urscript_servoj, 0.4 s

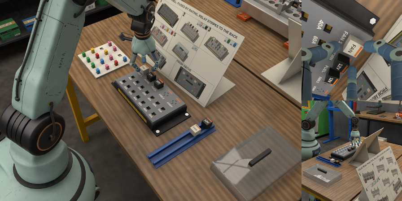R joints -10 24 104 -3 42 24, 473 85 87, 3 -1 -100, 98 -20 3, 49, tips 0 -31 147, 27 15 146, -31 19 147. Torso joints 269. Base. Camera -138 -516 861, 48 45 -76, 68 -73 0
servoj([-0.1809, 0.4198, 1.8100, -0.0608, 0.7402, 0.4242])
rq_move(166)
set_thumb([0.000, -0.031, 0.147])
set_index([0.027, 0.015, 0.146])
set_middle([-0.031, 0.019, 0.147])
set_torso([0.269])
set_base([0.000, 0.000, 0.0000])

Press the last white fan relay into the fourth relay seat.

servoj([-0.0475, 0.3022, 1.8517, -0.0208, 0.8210, 0.2640])
rq_move(167)
set_thumb([0.000, -0.032, 0.147])
set_index([0.028, 0.015, 0.146])
set_middle([-0.028, 0.016, 0.146])
